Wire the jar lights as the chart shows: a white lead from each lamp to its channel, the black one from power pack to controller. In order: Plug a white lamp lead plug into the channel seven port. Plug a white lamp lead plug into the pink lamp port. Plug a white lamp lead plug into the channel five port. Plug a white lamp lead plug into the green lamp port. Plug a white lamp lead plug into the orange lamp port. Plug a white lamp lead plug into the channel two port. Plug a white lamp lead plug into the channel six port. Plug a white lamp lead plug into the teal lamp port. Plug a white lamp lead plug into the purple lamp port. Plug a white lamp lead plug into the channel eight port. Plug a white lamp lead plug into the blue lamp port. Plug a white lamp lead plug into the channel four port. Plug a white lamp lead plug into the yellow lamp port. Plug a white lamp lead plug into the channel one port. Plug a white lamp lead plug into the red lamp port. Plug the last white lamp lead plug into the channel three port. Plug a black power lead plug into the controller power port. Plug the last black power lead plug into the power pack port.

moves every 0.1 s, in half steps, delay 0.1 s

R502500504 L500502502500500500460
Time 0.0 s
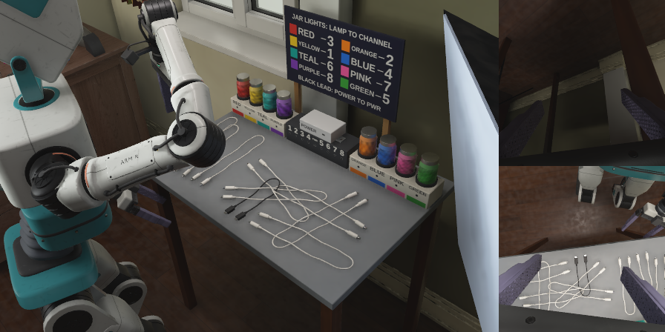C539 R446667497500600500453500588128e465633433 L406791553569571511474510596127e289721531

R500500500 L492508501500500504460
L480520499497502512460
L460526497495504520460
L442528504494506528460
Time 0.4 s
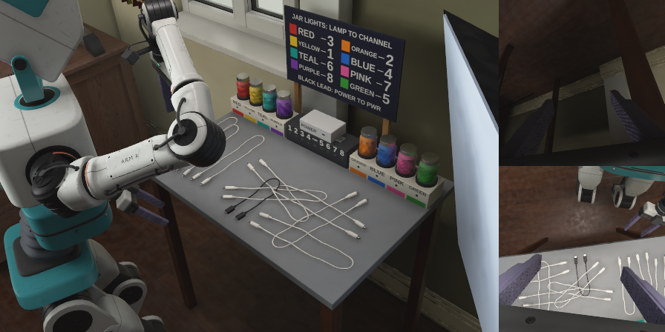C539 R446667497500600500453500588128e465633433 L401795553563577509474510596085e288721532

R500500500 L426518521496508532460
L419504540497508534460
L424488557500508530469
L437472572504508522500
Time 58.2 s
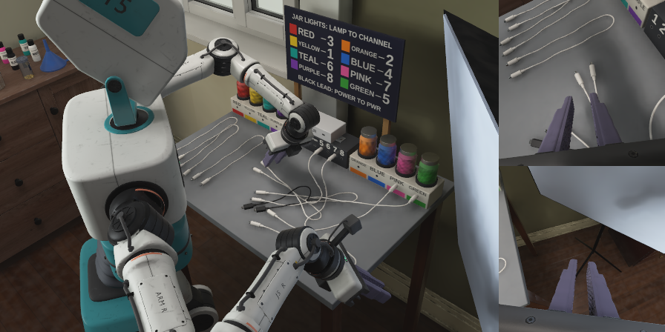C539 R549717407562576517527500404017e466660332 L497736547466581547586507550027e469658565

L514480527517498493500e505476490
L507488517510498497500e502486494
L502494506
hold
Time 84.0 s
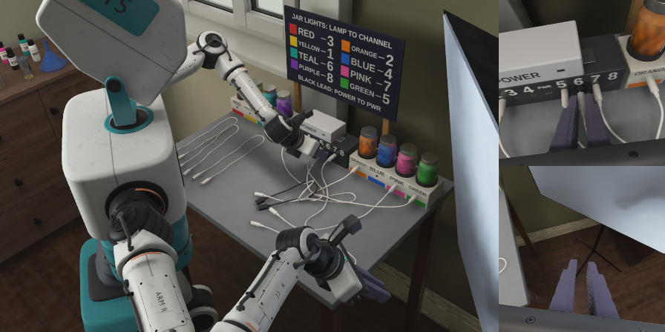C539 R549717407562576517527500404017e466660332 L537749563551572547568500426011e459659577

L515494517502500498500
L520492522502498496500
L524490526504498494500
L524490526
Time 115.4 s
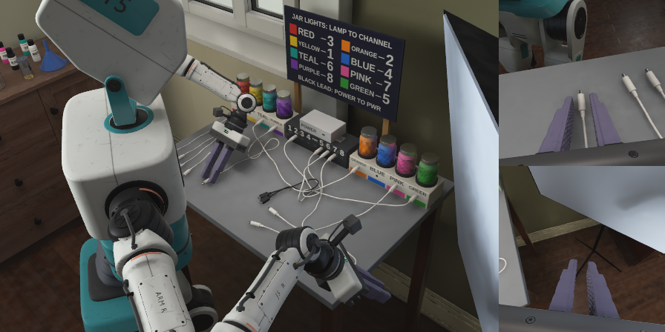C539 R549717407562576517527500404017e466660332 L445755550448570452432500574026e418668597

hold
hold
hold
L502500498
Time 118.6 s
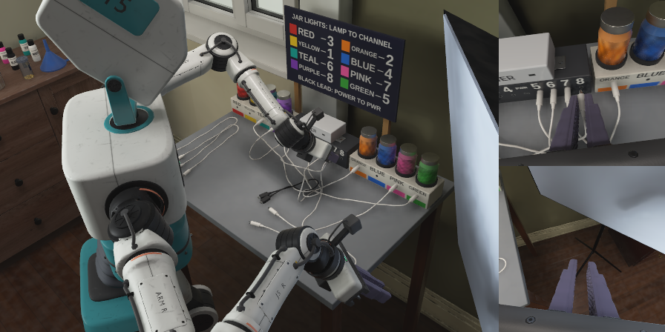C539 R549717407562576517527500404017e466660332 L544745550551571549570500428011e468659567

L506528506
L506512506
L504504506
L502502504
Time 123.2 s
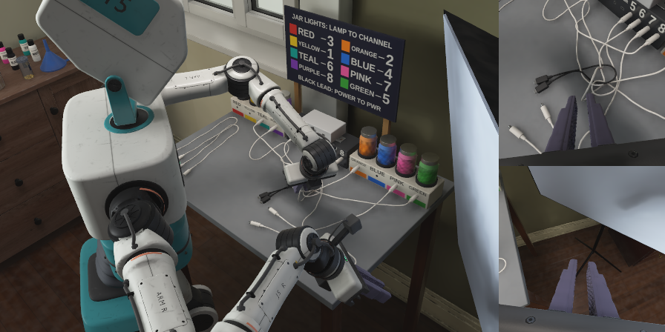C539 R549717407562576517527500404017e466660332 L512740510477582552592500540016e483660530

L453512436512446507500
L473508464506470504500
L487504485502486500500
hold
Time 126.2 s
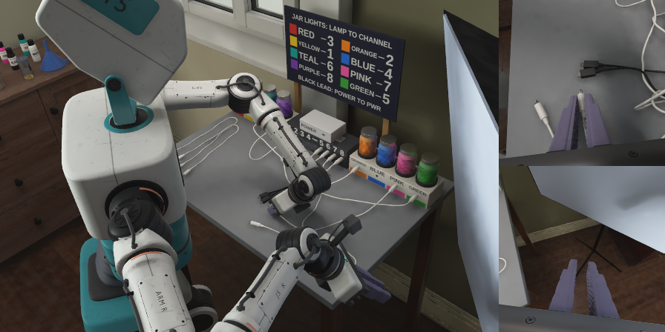C539 R549717407562576517527500404017e466660332 L495752511461578549578500562011e482668534

L522454506496512500500e504444500
L545464511492526497500e500462504
L575472520488544497500e497470508
L599476523486558495500e498468506
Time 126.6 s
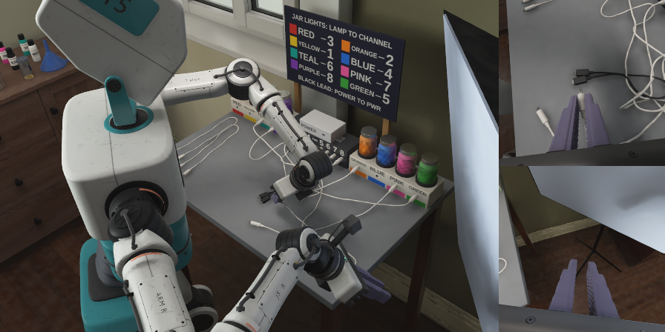C539 R549717407562576517527500404017e466660332 L503743513470581551587502549011e482658535

L614476526486568493500e497468510
L622480529490574493500e495478518
L626484529496576494500e495488518
L626492525501576492500e495494518
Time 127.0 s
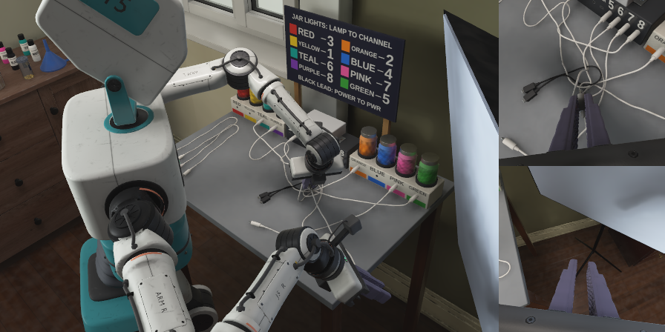C539 R549717407562576517527500404017e466660332 L525738519495585552600502506011e482654536

L626498525507576490500e497500514
L621506523511572491500e495504514
L611512520513566491500e499512508
L589522517513554491500e500516506
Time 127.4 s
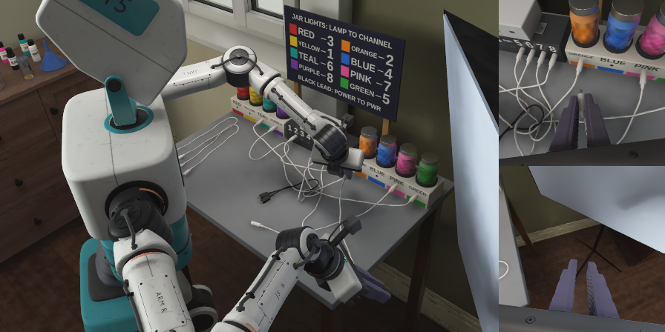C539 R549717407562576517527500404017e466660332 L555738525531582548585499447011e481655539

L559536512511538493500
L534544506506522496500
L516542503
L508532505
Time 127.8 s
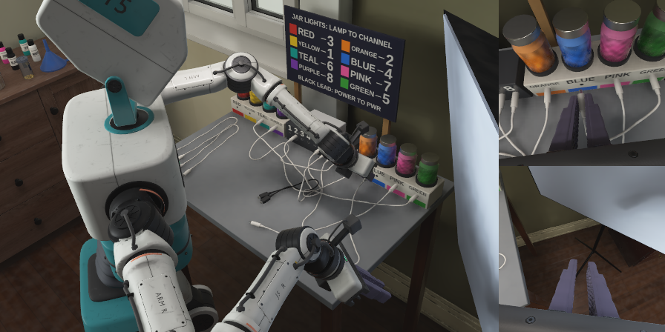C539 R549717407562576517527500404017e466661332 L566745528545577544569501428011e482661538

L506516506
L504506504
L504502502
hold
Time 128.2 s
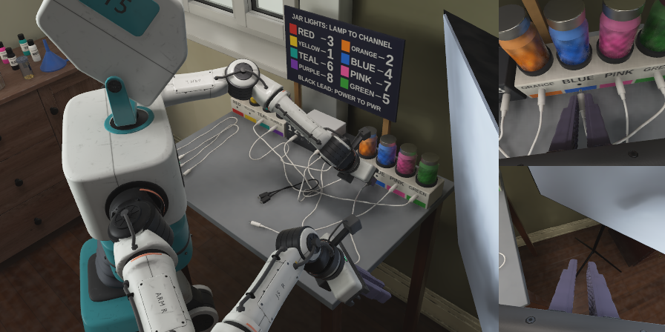C539 R549717407562576517527500404017e466661332 L568748529546577544569500428011e482663537

hold
hold
L502500504
L505500508
L507500509
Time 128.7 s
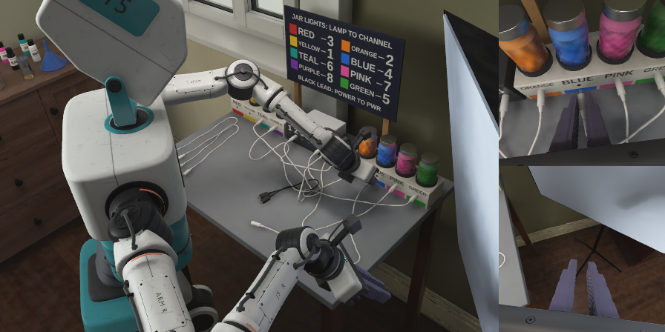C539 R549717407562576517527500404017e466661332 L568749529546577544569500428011e482663537

L509498509500500498500
L511496513
L515494519502500498500
L520492526504500496500
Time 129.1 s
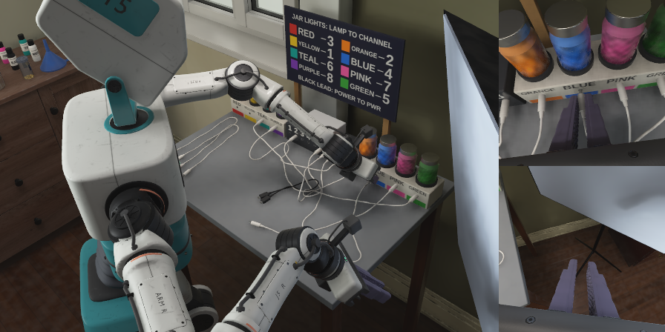C539 R549717407562576517527500404017e466661332 L570748531545578544569500428011e482664538

L524490530506498494500
L524490530
L518490525
hold
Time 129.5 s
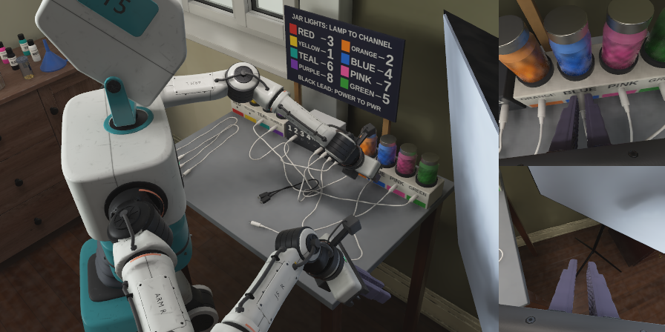C539 R548717406562576517527500404017e466661332 L571748532545578544569501428011e482665537

hold
L511494515502500494500
L506498506500500496500
L500500500
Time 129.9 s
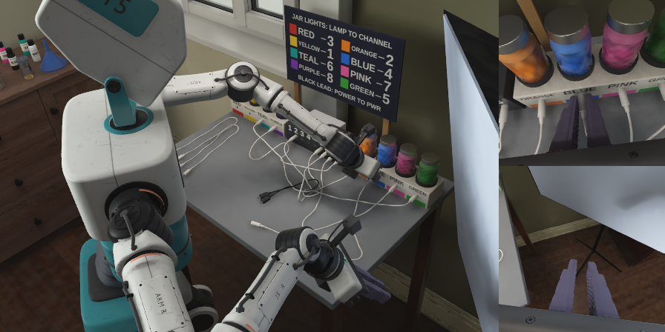C539 R549717407562576517527500404017e466661332 L571748532545578543569500428011e482664538

L496502494500500498500
L494502494
hold
hold
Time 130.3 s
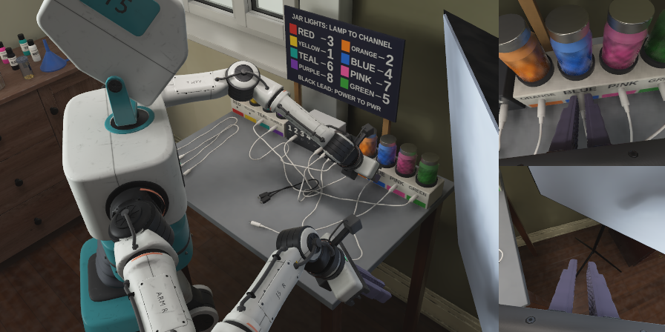C539 R549717407562576517527500404017e466661332 L571749532547577544569499428011e482664538

L494500494498502502510
L494500494498502502506
L494502494500500502500
hold
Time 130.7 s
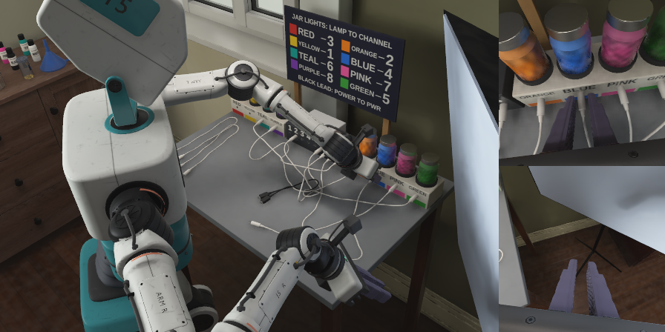C539 R549717407562576517527500404017e466661332 L570749531547577543569499427021e481664538

L500500500
hold
L498496498
L494490494
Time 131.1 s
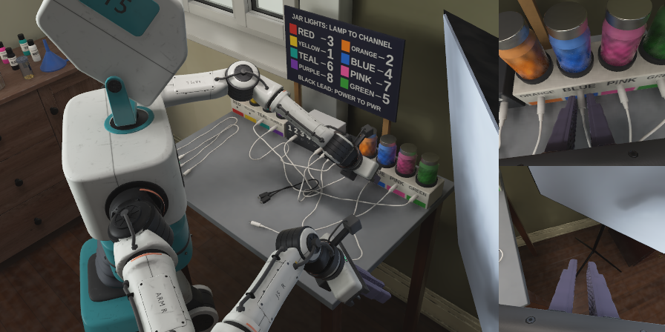C539 R549717407562576517527500404017e466661332 L570749531546577544569500427017e481664538

L487476487e502476504
L475462480498498502500e497460508
L464460475494490502500
L452472472490476503500
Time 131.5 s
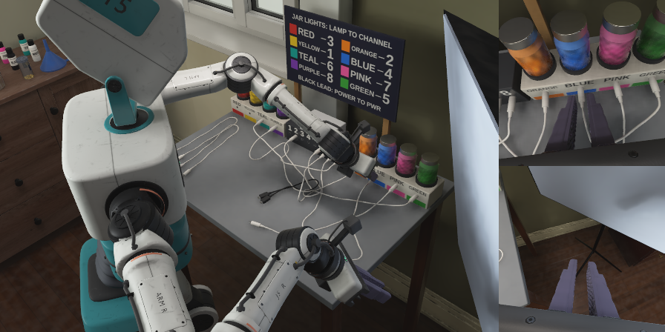C539 R549717407562576517527500404017e466661332 L566742528545578543570499429017e481659539

L432480469481456507500
L407486459475432510500
L387490454475414512500e506494474
L376496447479404514500
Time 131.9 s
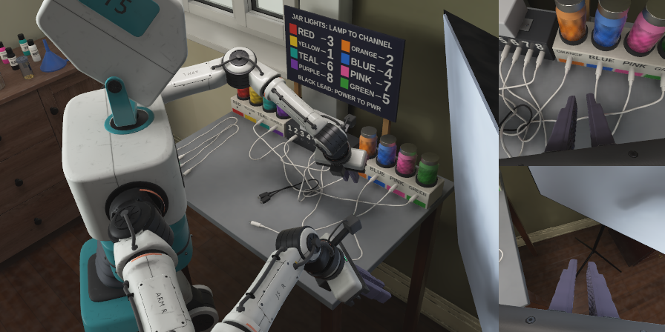C539 R549717407562576517527500404017e466661332 L546738518519588544595494470017e481654537

L372498444487398515500
L370504442497398516500
L372508440507398517500e505526464
L372512438515400519500e504530466
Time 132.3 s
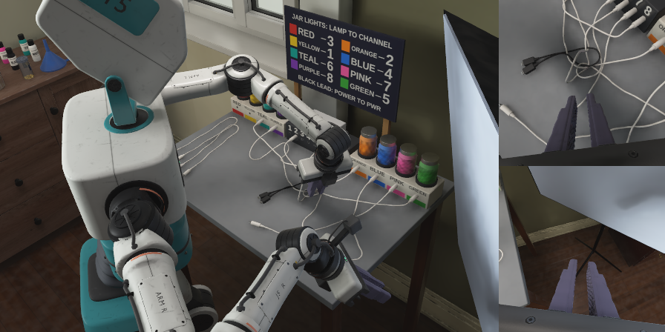C539 R549717407562576517527500404017e466660332 L521738507483590540593502536017e482657533

L384514443521408520500
L400514448523422518500
L427512462519444513500
L459508479511470509500
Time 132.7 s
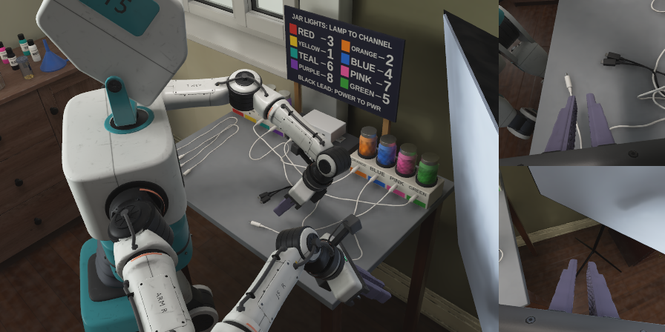C539 R549717407562576517527500404017e466661332 L497741495447580530550500587017e483666527

L483504491504486506500
L494500496
hold
L500500500
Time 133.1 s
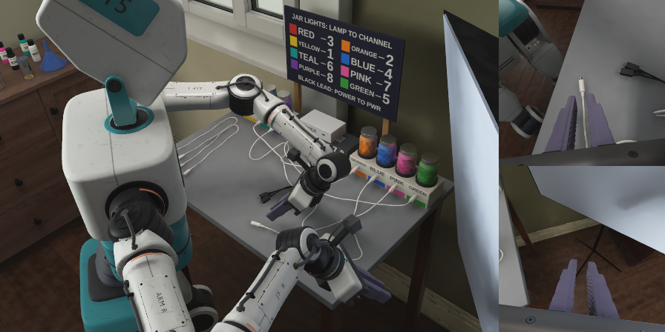C539 R549717407562576517527500404017e466661332 L494741493443578528544500590017e483668527

hold
L498502502500500500509
L494506504e500490504
L483516509e499484512
L469528518500502498500e500494524
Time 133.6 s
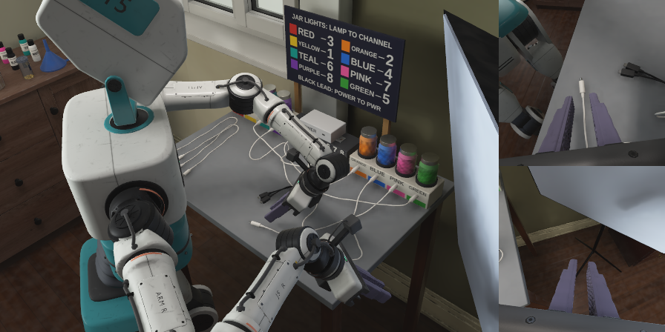C539 R549717407562576517527500404017e466660332 L493743494444578528545500589026e483666528

L458540523e497508534
L458546523500502500500e494514534
L467544518
L477536510
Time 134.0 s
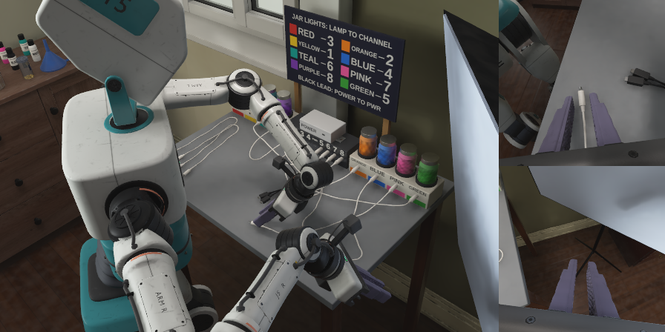C539 R549717407562576517527500404017e466660332 L484752499444578529546500589026e482669535

L490524505500502500500
L496512504
L500504500
hold
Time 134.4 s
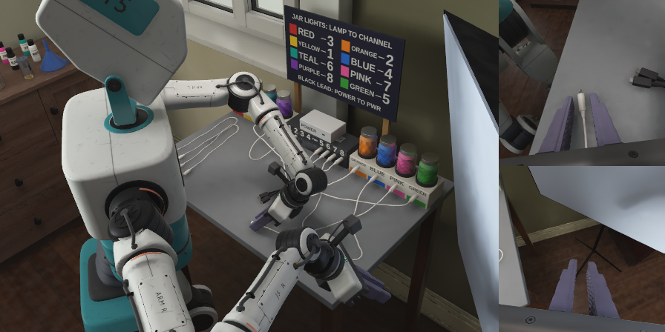C539 R549717407562576517527500404017e466660332 L482756499444578530547500588026e481671535

hold
L500502500500500500474
hold
hold
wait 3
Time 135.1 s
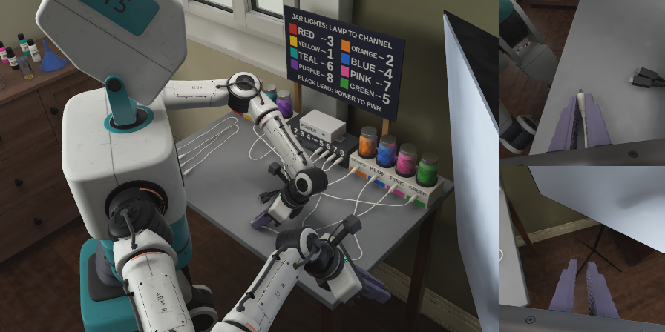C539 R549717407562576517527500404017e466660332 L483756499444578530547500588011e482671535

L500498502
L500490502
L502470500
L502450500
